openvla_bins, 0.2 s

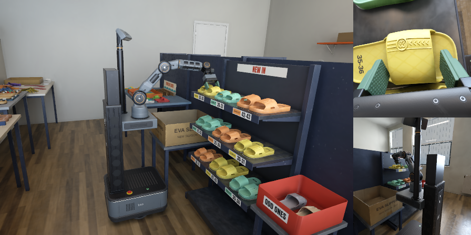R 284 -240 1806, 25 91 -32, -92 12 -36, 86. Base. Camera 1375, 3 -96 -27

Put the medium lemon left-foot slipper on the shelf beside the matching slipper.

128 128 128 128 128 128 247 128 128 128
